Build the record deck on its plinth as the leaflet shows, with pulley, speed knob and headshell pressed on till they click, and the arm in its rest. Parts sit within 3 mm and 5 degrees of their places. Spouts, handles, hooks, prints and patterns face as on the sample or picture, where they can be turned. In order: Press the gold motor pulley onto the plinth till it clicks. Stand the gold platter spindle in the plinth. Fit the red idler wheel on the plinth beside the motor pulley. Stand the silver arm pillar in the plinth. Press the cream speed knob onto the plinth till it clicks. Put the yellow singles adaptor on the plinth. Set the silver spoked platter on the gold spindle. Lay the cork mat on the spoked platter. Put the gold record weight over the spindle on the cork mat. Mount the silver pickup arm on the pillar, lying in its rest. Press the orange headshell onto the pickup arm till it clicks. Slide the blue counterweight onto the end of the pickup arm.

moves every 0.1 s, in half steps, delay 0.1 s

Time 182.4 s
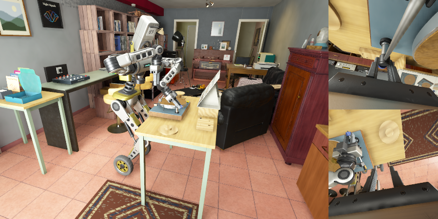C522 R488571542498600501467501405036e428536509 L534620566567570476532501595023e530549634

L496504499
L499506497502500501500
L499504496
L501504496
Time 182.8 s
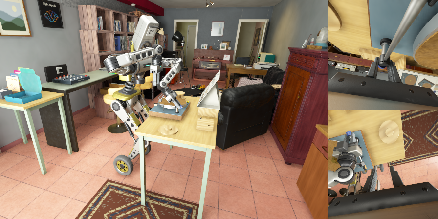C522 R488571543498600501467501405036e428536509 L534621565567571476533501594024e530549634

L499504497
L496504501
L493504502
L489504503
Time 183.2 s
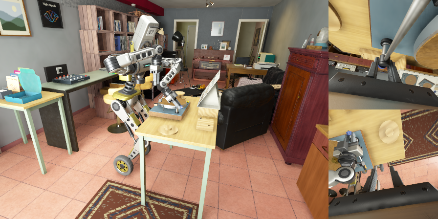C522 R488571543498600501467501405036e428536509 L534621565567570476533501594024e530549634

hold
L489506501
hold
hold
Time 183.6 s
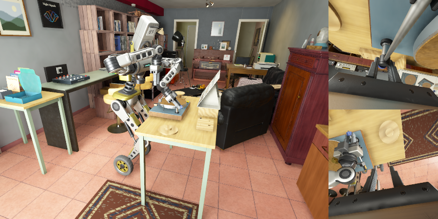C522 R488571543498600501467501405036e428536509 L534621565568570476532500595024e529549633

L491504501
L496504501
L498504499
L503504499
hold
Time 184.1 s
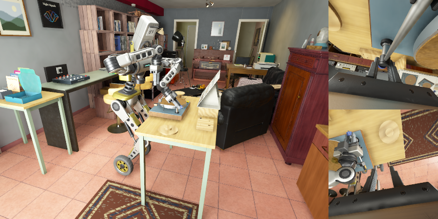C522 R488571543498600501467501405036e428536509 L534621565567570476533500595024e529549633

hold
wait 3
L500502500499500502510
L500502500499500502508
L500500500500500500500
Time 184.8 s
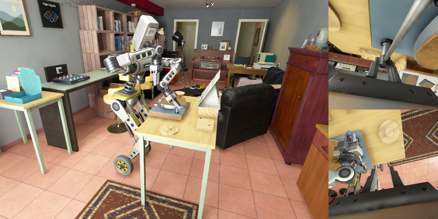C522 R488571543498600501467501405036e428536509 L534621565567571476533501594034e530549634

hold
L503500499
L507500498
L509500497
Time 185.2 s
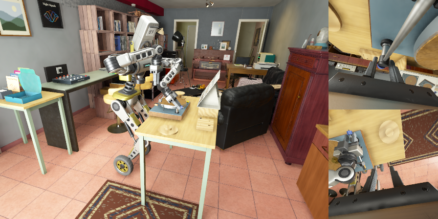C522 R488571543498600501467501405036e428536509 L534621565567571476533501594032e530549634

L511500497
L509500497
hold
hold
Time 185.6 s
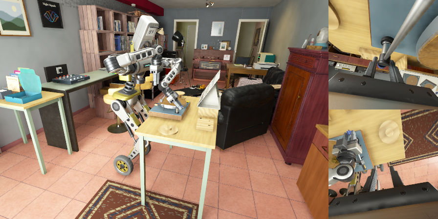C522 R488571543498600501467501405036e428536509 L536621564567571476533501594032e530549634

L498500499500500500481
hold
L500500500
hold
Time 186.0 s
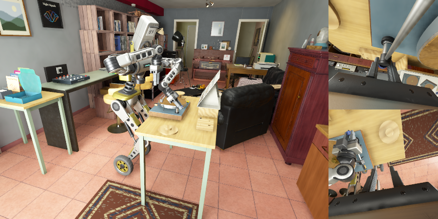C522 R488571543498600501467501405036e428536509 L536621564567571476533501594023e530549634

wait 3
L499500502
L497500501
L493500502
L491500501
L491502501
L493504502
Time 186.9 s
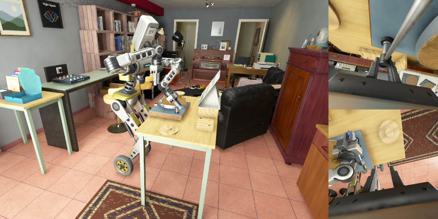C522 R488571543498600501467501405036e428536509 L535621565567570476533501595023e530549634

L493504502
hold
hold
hold
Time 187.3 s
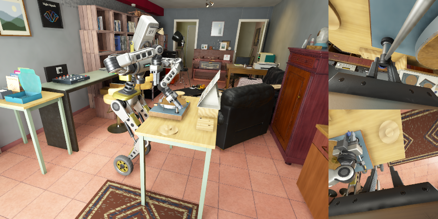C522 R488571543498600501467501405036e428536509 L535621565567570476533501595023e530549634

hold
hold
L493504502
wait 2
L496504501
L498504499
L501504498
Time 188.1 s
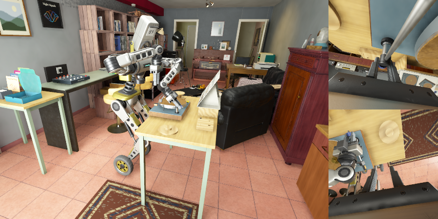C522 R488571543498600501467501405036e428536509 L535621565567570476533501595023e530549634

L501502498
L500502500
hold
hold
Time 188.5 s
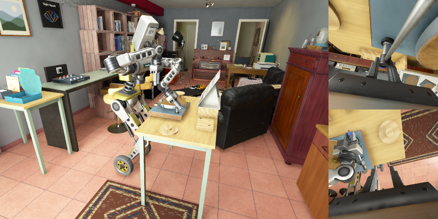C522 R488571543498600501467501405036e428536509 L535621564567571476533501594023e530549634

L500500500500500500519
L499500502
hold
hold
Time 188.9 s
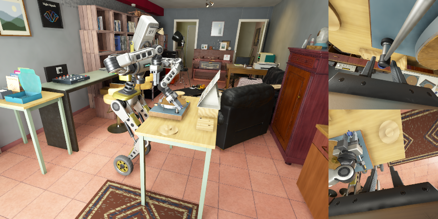C522 R488571543498600501467501405036e428536509 L535621565567571476533501594042e530549634

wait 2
L500496500
L500490500
L500480500
L500468500
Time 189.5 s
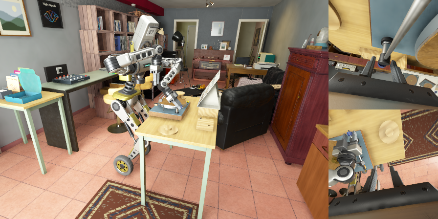C522 R488571543498600501467501405036e428536509 L535620565567571476533501594042e530549634

L501458504501498503500
L504454514501492504500
L507454523502486507500
L507462536503480509500
